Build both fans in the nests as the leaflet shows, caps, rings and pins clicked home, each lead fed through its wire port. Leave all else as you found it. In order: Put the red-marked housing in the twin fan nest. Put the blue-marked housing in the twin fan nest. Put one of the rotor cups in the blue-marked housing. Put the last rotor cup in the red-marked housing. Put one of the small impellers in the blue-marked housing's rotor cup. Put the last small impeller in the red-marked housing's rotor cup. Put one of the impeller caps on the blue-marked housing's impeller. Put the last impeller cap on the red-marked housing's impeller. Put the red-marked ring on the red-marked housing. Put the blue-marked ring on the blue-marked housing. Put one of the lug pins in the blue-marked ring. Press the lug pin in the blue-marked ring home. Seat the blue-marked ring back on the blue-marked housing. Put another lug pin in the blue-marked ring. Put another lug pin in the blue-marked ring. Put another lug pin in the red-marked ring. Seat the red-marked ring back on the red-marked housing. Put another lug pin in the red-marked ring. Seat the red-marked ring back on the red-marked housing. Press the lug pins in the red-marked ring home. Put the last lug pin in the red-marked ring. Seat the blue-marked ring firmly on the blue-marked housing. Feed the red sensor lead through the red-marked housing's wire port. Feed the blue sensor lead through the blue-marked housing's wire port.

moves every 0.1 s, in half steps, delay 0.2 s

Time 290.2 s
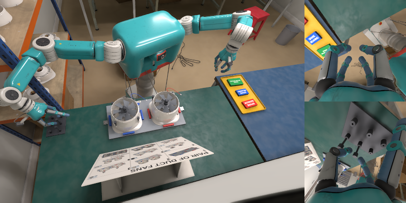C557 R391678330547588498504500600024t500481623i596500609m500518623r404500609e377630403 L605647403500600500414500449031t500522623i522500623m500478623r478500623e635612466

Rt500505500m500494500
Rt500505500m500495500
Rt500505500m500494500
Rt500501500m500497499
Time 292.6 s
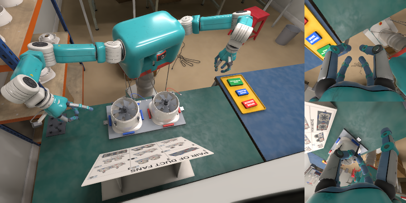C557 R432646321542591508481501598007t500490622i576500622m500510623r424500622e385621383 L605647403500600500414500449031t500522623i522500623m500478623r478500623e635612466

R610490498500470500500
R611494503500472500500
R609498507500472500500
R608502510502472499500
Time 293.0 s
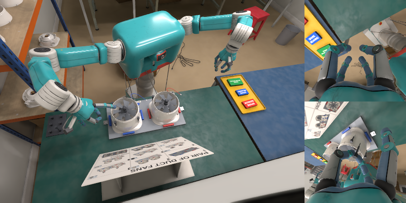C557 R456643320537591517459500591007t500490622i576500622m500510623r424500622e395616369 L605647403500600500414500449031t500522623i522500623m500478623r478500623e635612466

R609506514502470499500
R609510517502470499500e571484455
R607514521503472497500
R606516525502472496500
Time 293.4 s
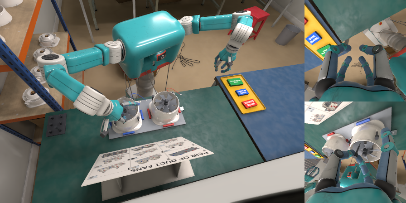C557 R481645322532591526439499579007t500490622i576500622m500510623r424500622e410614357 L605648403500600500414500449031t500522623i522500623m500478623r478500623e635612466

R601524529503472495500
R596530533503474495500
R587534534503474495500
R568530532502478496500
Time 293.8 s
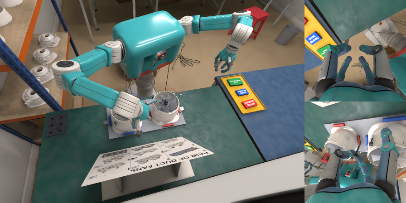C557 R504650327528590535423499564007t500490622i576500622m500510623r424500622e427612347 L605648403500600500414500449031t500522623i522500623m500478623r478500623e635612466

R544526526502486496500
R522516518502492499500
R506506508
hold
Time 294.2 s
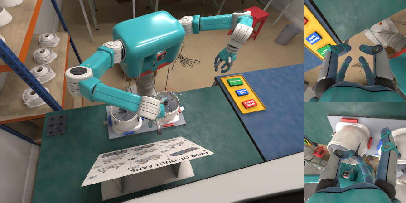C557 R518657333524588540415500553007t500490622i576500622m500510623r424500622e439615343 L605648403500600500414500449031t500522623i522500623m500478623r478500623e635612466

R498496501499500498500
hold
R499500496502500499500
R501504489504500502500
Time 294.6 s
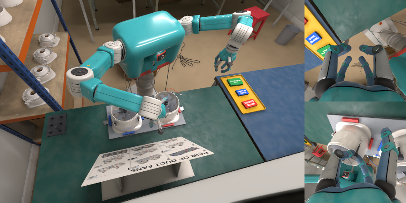C557 R518657334524588540415500552007t500490622i576500622m500510623r424500622e440616342 L605647403500600500414500449031t500522623i522500623m500478623r478500623e635612466

R501506489504500502500
R500506500
R499506508
R498504510
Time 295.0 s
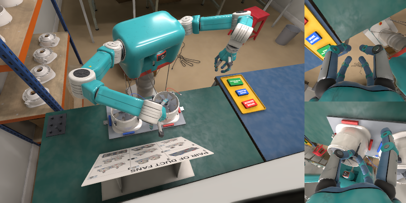C557 R519659332524587542414498552007t500490622i576500622m500510623r424500622e441617342 L605648403500600500414500449031t500522623i522500623m500478623r478500623e635612466

R498506510
R499508511
R499506511
R499504506e498498501
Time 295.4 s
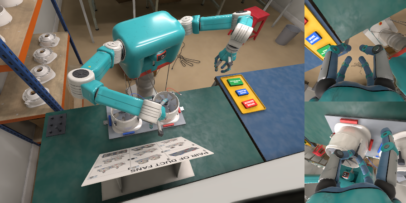C557 R519661334524587542415498552007t500490622i576500622m500510623r424500622e440617342 L605648403500600500414500449031t500522623i522500623m500478623r478500623e635612466

R500502500e501496502
hold
hold
hold
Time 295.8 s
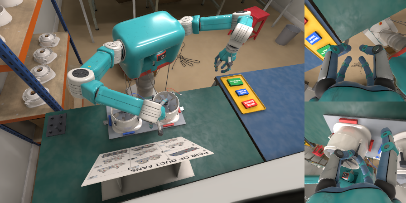C557 R519662334524588542415499552007t500490622i576500622m500510623r424500622e440617342 L605648403500600500414500449031t500522623i522500623m500478623r478500623e635612466

R498502501
R500508500
R500510500
R500512500
hold
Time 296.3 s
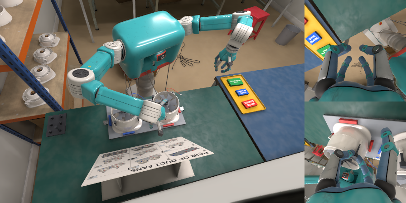C557 R519662334524587542415499552007t500490622i576500622m500510623r424500622e440617342 L605647403500600500414500449031t500522623i522500623m500478623r478500623e635612466

R498504501
hold
hold
R498502501t500505498m500493497
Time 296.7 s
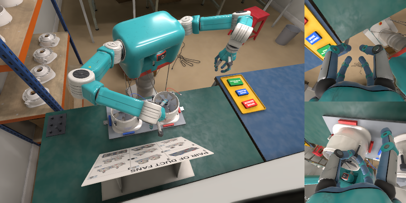C557 R519664334524587542414499552006t500490622i576500622m500510622r424500622e440618342 L605647403500600500414500449031t500522623i522500623m500478623r478500623e635612466

R498500501t500500501m500499500
R498498501t500498500m500501500
R498494501t500497500m500503500
R500482500t500497499m500504500
R502468499t500496500i506500497m500506500r494500497
R506470498i512500493r488500493
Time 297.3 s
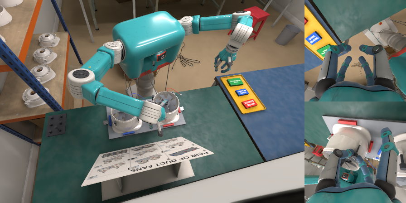C557 R519663334524587542415498552012t500487623i576500622m500512623r424500622e440618342 L605648403500600500414500449031t500522623i522500623m500478623r478500623e635612466

R512480496t500497500i514500491r485500490
R513490494i511500493r489500493
R513498494t500499500i509500493r491500494
R509504495i507500495r494500495
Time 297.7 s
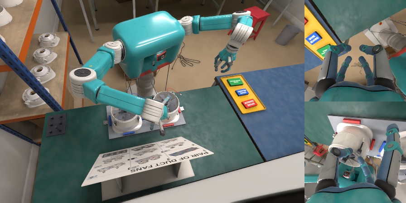C557 R521658333524587542415498552021t500483623i587500615m500517623r412500615e442616342 L605647403500600500414500449031t500522623i522500623m500478623r478500623e635612466

R503510497i505500496
R500512500r498500498
R500512503r498500498
R500514503m500502501r498500498
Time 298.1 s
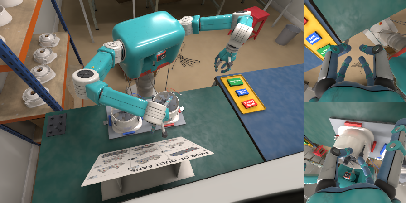C557 R523660332524587542415499552021t500482623i596500609m500517623r407500611e445617341 L605647403500600500414500449031t500522623i522500623m500478623r478500623e635612466

R498516501
R498518501m500507504r498500498 L500498500
R498518501m500509505r496500496
Rm500513507
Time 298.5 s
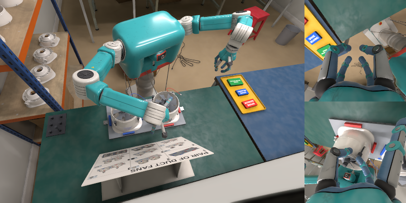C557 R523661332524587542415499552016t500482623i596500609m500511619r408500612e445618341 L605647403500600500414500449031t500522623i522500623m500478623r478500623e635612466

Rm500515508
Rm500518509
Rm500520510
Rm500522510
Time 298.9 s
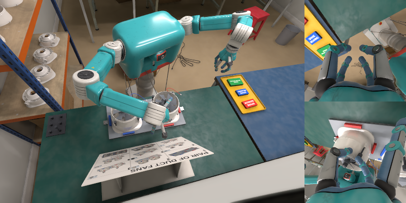C557 R523662332525587542415499552013t500482623i596500609m500509618r408500612e445618341 L605648403500600500414500449031t500522623i522500623m500478623r478500623e635612466

Rm500524511
Rm500526510
Rm500528510
Rm500530510
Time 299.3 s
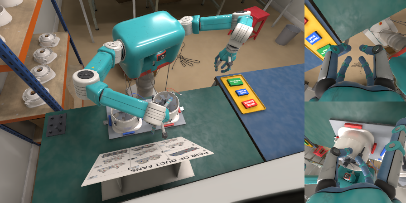C557 R523661331525587542415499552013t500482623i596500609m500509619r408500612e445618341 L605648403500600500414500449031t500522623i522500623m500478623r478500623e635612466

Rm500532510
R495518504m500532509
hold
Rm500532508
